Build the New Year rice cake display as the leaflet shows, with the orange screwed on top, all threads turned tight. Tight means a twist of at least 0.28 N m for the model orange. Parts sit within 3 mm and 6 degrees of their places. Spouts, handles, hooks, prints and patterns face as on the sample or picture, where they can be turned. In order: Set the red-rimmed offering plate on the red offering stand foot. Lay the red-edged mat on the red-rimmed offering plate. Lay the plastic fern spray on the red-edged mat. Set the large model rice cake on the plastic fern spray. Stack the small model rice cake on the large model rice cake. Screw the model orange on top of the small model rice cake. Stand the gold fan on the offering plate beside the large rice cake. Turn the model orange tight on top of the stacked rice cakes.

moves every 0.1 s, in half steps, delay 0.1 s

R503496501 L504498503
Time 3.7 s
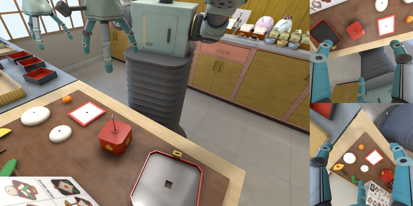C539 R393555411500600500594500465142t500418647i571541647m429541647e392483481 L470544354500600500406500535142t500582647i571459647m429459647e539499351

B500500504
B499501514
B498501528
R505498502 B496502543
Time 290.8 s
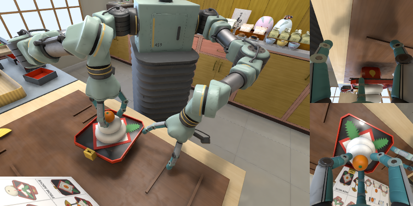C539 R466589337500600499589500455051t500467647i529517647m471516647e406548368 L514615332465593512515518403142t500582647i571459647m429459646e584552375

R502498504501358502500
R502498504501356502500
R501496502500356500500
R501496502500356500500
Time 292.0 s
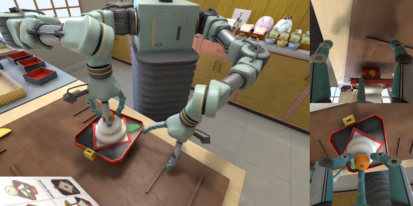C539 R466589337500600500466500594051t500467647i529517647m471516647e404534369 L514615332465593512515518403142t500582647i571459647m429459646e584552375

R501496502500456500500
hold
hold
hold
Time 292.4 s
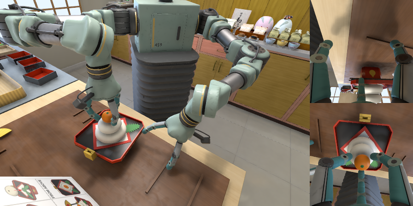C539 R466589337500600500436500577051t500467647i529517647m471516647e404533370 L514615332465593512515518403142t500582647i571459647m429459646e584552375

hold
R499496503t500505500i496497500m505498500
hold
R497498503t500505500i495497500m505498500
R499498503t500505500i495497500m505497500
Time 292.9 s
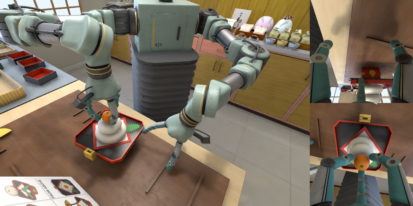C539 R466589337500600500436500577043t500471647i526515647m475515647e404533370 L514615332465593512515518403142t500582647i571459647m429459646e584552375

Rt500505500i495498500m504497500
Rt500501500i498499500m505497500
Rt500507497i491495496m509494496
Rt500521490i474485485m525485485
Rt500532482i462478471m538478471
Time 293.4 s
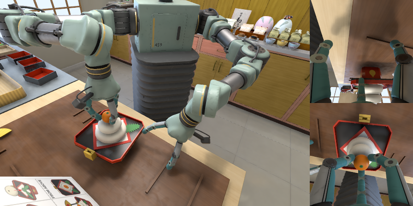C539 R466589337500600500436500577036t500474647i522513647m478513647e403533370 L514615332465593512515518403142t500582647i571459647m429459646e584552375

Rt500534479i460477467m540477467
Ri461477468
Rt500533481m539477468
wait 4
R502492504
hold
hold
R502494504 L500496504
R503498503 L497496508
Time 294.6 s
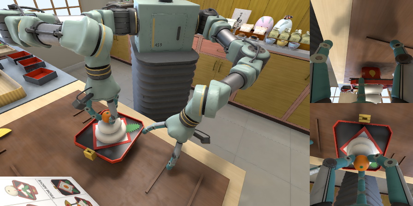C539 R466589337500600500436500577033t500475645i521513646m479513646e404533370 L514615332465593512515519403142t500582647i571459647m429459646e584552375

R503500503498508501500 L495496509
R503502503498518501500 L495496509
R503502503500528500500
R502502504500536500500
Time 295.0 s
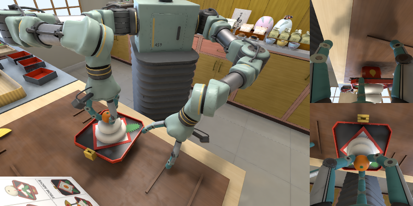C539 R466589337500600499440501580033t500476645i522511646m480514646e404533370 L513615333465593512515518403142t500582647i571459647m430460647e584552375

R501502502500540500500 Lm499499500
R501502502500544500500i459480469m536474470
R501502502500544500500
R501502502500544500500 Lm498498499
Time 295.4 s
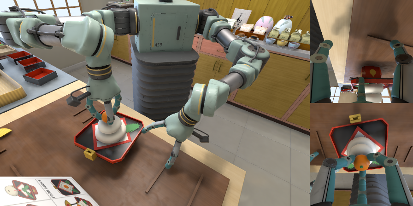C539 R466589337500600499459501591033t500476645i523510646m482515645e404534370 L513615333465593512515519403142t500582647i571459647m430460647e584552375

R501502502500544500500i458481469m534473470
R501502502500544500500
R501502502500544500500
R503502501500546500500i457482469m534472470 Lm497497498
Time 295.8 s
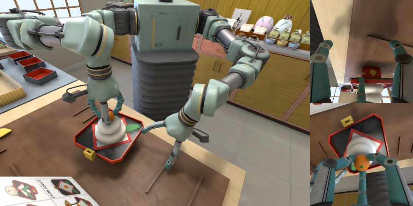C539 R466589337499600499481501598033t500476645i523510646m482515645e404535369 L513615333465593512515519403142t500582647i571459647m430460647e584552375

R503502501500546500500
R503502501500544500500 Lm497496498
R502502504499536498500i457483469m533471470
R502502504499528498500 Lm496495498
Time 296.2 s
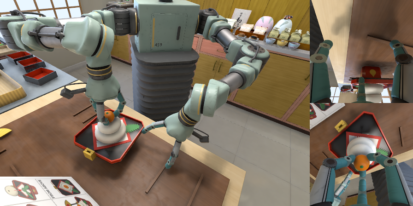C539 R466589337499600499505501600033t500476645i523510646m482515645e404537369 L513615333465593512515519403142t500582647i571459647m430461647e584552375

R502502504499520498500
R503502501502518499500
R503502501502516499500i457484469m533470470 Lm496495497
R503502501500516500500 Lm495495497
